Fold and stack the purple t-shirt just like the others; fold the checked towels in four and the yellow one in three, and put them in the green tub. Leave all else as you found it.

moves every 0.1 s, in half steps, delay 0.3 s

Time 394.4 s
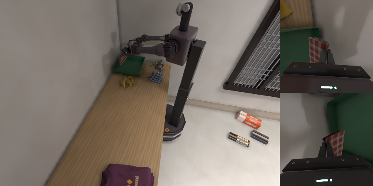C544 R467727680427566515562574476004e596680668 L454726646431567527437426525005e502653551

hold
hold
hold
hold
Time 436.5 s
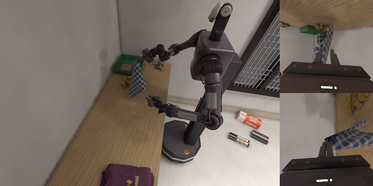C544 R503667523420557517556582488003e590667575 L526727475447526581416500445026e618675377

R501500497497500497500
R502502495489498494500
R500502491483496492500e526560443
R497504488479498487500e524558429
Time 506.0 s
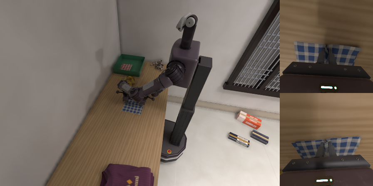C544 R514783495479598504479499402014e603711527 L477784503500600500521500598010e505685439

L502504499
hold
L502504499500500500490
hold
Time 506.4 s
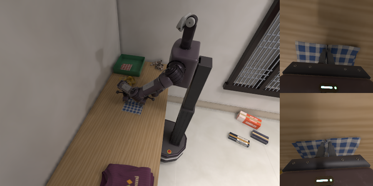C544 R514783495479598504479500402014e602711527 L477784503500600500521500598004e505685439

hold
L502506499
hold
L502504499
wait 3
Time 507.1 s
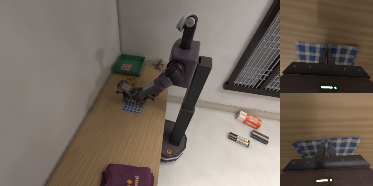C544 R514783495479598504479500402014e602711527 L477784503500600500521500598004e505685439

R504498502500500500510
R500490504
R499490506
R503492508500500500516
R503496508
R503500508
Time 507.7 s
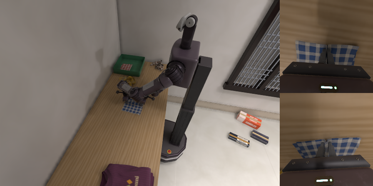C544 R514782496479598504479500402024e602711528 L477784503500600500521500598004e505685439

R503504505
R503506501
hold
R501500502
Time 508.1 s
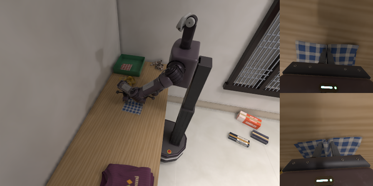C544 R515782498479598504480500402029e603711528 L477784503500600500521500598004e505685439

hold
hold
hold
R500502500
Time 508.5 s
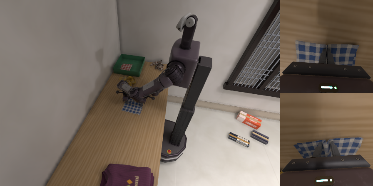C544 R515782498479598504479500402029e603711528 L477784503500600500521500598004e505685439

R500506500
R500506500
R501506502500500500495
R500506500
R500506500500500500490
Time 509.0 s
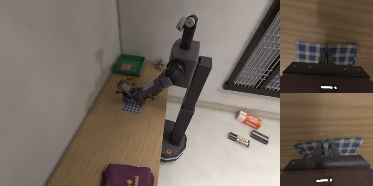C544 R514783497479598504479500402029e603711527 L477784503500600500521500598004e505685439

R502506499
R502506499500500500492
R501506497
R502506499500500500492
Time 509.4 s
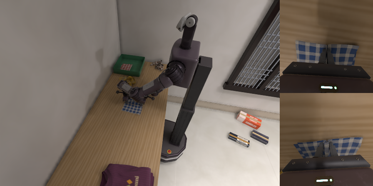C544 R514783497479598504479500402020e603711527 L477784503500600500521500598004e505685439

R503506498
R502506496500500500493
R502506496500500500493
R502506496500500500493
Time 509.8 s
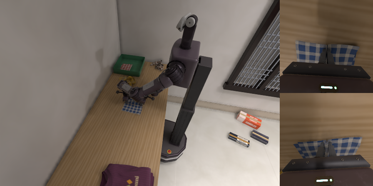C544 R514783497479598504479500402014e602711527 L477784503500600500521500598004e505685439

hold
hold
hold
hold
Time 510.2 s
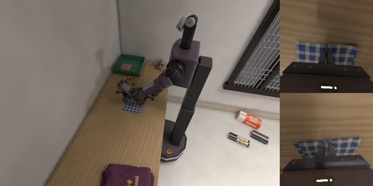C544 R514783496479598504479500402013e602711527 L477784503500600500521500598004e505685439

hold
R501498502500500500513
R499494503500500500518
R497492502
R500492500500500500520
R503494501
R503496501
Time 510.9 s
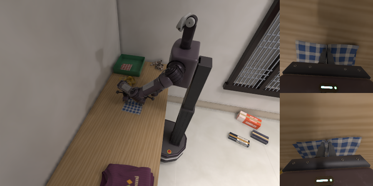C544 R513782496479598504479500402013e602711527 L477784503500600500521500598004e505685439

R501496502
hold
hold
hold
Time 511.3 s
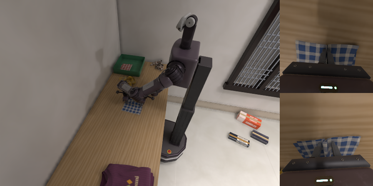C544 R513781496479598504479500402033e601711528 L477784503500600500521500598004e505685439

R505500504500500500497
R508500509
R509502511
R507504507
R505506504
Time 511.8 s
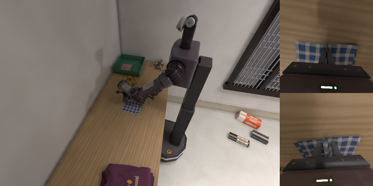C544 R514781497479598504479500402030e602711528 L477784503500600500521500598004e505685439

R502506503
R501504502
R502500499500500500497
R502500499500500500508
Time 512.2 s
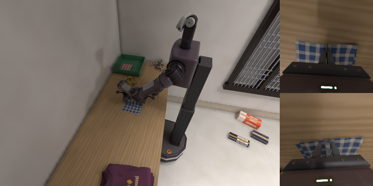C544 R515783499479598504479500402030e604711528 L477784503500600500521500598004e505685439

hold
hold
hold
hold
